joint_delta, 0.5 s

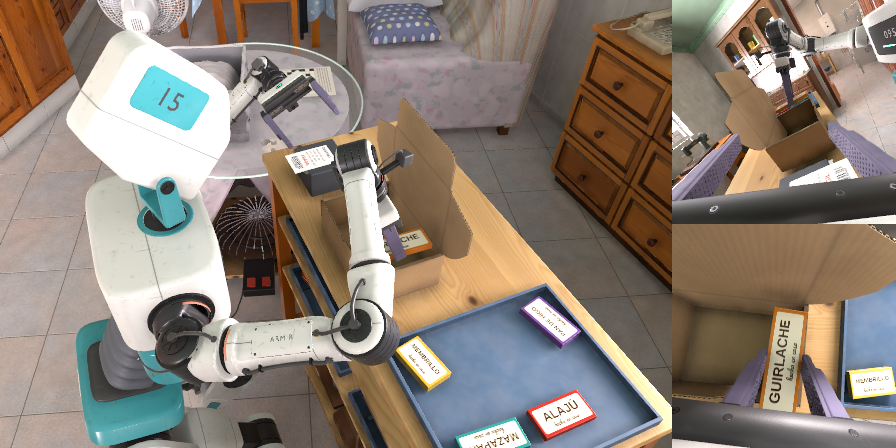R joints 114 32 -80 100 -85 102 70, 485 -126 987, 34 -1 -94, -3 -100 0, 49. L joints 36 51 5 88 -47 90 -76, 456 267 1027, 14 -99 -7, -91 -10 -40, 128. Torso joints 193. Base. Camera 66 -832 1856, 27 65 -71, 92 -38 0

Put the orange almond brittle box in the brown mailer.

R491304483379474471557490 B500500500
